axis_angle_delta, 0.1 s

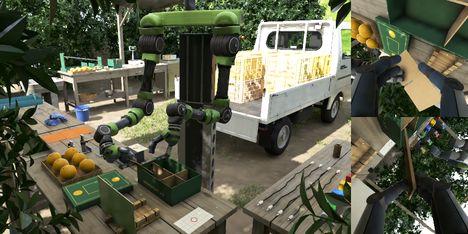R 587 -66 1017, 3 98 -17, -71 14 69, 0, tips 0 -8 144, 12 7 146, -12 6 147. L 496 7 1031, 32 -56 -76, 36 82 -45, 31, tips 0 25 145, 12 -24 146, -12 -24 146. Base. Camera 1524 578 1590, -87 -39 -30, -41 91 -1

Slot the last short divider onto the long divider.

right position: -2.9 -3.8 1.8; rotation: 0.83 0.54 -0.13 19.9; thumb: 0.0 1.9 -1.0; index: 0.0 -1.5 -0.7; middle: 0.0 -1.7 -0.8
left position: 0.1 -2.8 4.8; rotation: -0.94 -0.16 0.28 19.3; gripper: 3.1; thumb: 0.0 0.0 0.0; index: 0.0 0.0 0.0; middle: 0.0 0.0 0.0
base: 0.0 0.0 0.0
